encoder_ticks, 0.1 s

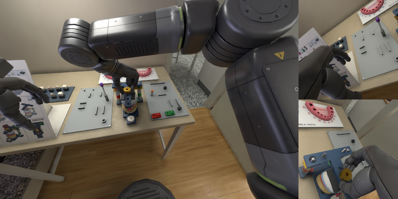R joints 133 2 -105 87 95 -104 129, 501 4 972, 0 0 -100, 61 -79 0, 28, tips 14 24 124, 25 66 126, 6 68 125, -10 43 56, -22 42 51. L joints 147 66 -99 135 90 -92 76, 394 249 1013, 1 0 -100, -99 -17 -1, 74, tips 15 -2 124, 24 -91 126, 7 -92 125, -10 -40 66, -21 -39 59. Torso joints 167. Base. Camera 173 -15 1246, 67 -17 -72, -20 -98 4
3564,2070,855,3037,3131,863,3513,28,14,24,124,25,66,126,6,68,125,-10,43,56,-22,42,51,3719,2803,918,3579,3068,998,2909,74,15,-2,124,24,-91,126,7,-92,125,-10,-40,66,-21,-39,59,167,0,0,2048

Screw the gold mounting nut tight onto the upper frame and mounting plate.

3562,2179,887,3185,3015,1009,3268,27,14,26,124,24,66,126,6,68,125,-11,43,56,-21,41,51,3719,2802,918,3578,3068,998,2909,75,15,-2,124,24,-91,126,7,-92,125,-10,-40,66,-21,-39,59,167,0,0,2048
